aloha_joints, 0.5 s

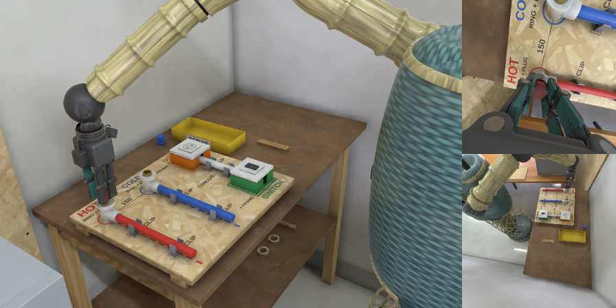R joints 124 -17 33 74 -23 -53 142, 781 229 121, 0 0 -100, -100 9 0, 21. Torso joints 615. Base. Camera 10 809 739, 48 -72 -50, -84 -54 -3
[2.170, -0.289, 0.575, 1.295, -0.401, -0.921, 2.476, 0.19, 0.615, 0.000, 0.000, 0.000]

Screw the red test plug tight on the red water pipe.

[2.187, -0.314, 0.540, 1.294, -0.340, -0.911, 2.618, 0.11, 0.615, 0.000, 0.000, 0.000]
